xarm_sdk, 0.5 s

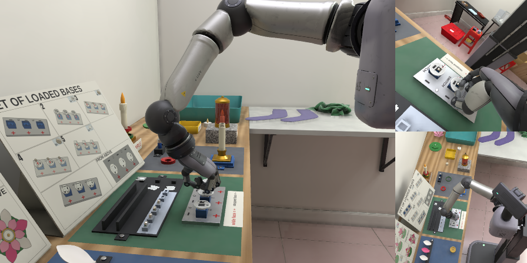R 409 -132 41, 17 -25 -95, -98 -1 -18, 5, tips 14 27 90, 15 52 92, 5 37 62, -8 34 56. Base. Camera 304 532 353, 16 -96 -25, -99 -16 -1
arm.set_servo_cartesian([409.2, -132.0, 40.6, -169.4, -14.4, -92.2])
arm.set_gripper_position(48)
arm.move_thumb(14.5, 27.0, 90.3)
arm.move_index(15.2, 51.8, 91.5)
arm.move_middle(4.9, 36.5, 62.1)
arm.move_ring(-8.4, 33.6, 55.6)
base.move(0.0, 0.0, 0.0)

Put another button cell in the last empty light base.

arm.set_servo_cartesian([411.7, -122.6, 46.1, -169.4, -14.5, -92.2])
arm.set_gripper_position(43)
arm.move_thumb(14.6, 27.5, 90.6)
arm.move_index(15.2, 51.1, 91.6)
arm.move_middle(4.8, 36.9, 62.0)
arm.move_ring(-8.4, 33.4, 55.0)
base.move(0.1, 0.0, 0.0)
